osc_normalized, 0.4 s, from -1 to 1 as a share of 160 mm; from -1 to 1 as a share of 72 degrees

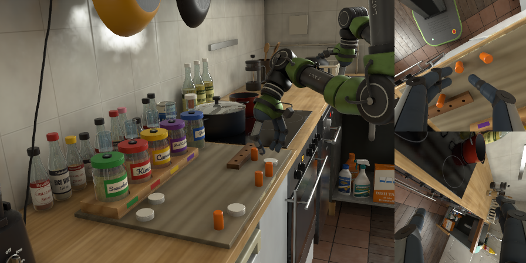R 351 -423 230, 61 -44 -65, 53 -38 76, 126, tips 0 -75 146, 12 74 147, -12 74 147. L 338 149 95, 0 0 -100, 39 92 0, 29, tips 0 24 145, 12 -23 146, -12 -23 147. Base. Camera -113 1100 460, 57 -77 -28, -81 -58 -6

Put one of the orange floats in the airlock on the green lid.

[0.000, 0.000, 0.000, 0.000, 0.000, 0.000, -1.00, 0.000, 0.000, 0.000, 0.000, 0.000, 0.000, 0.000, 0.000, 0.000, 0.007, -0.007, -0.224, 0.000, 0.000, 0.000, 0.53, 0.000, 0.000, 0.000, 0.000, 0.000, 0.000, 0.000, 0.000, 0.000, 0.000, 0.000, 0.000]
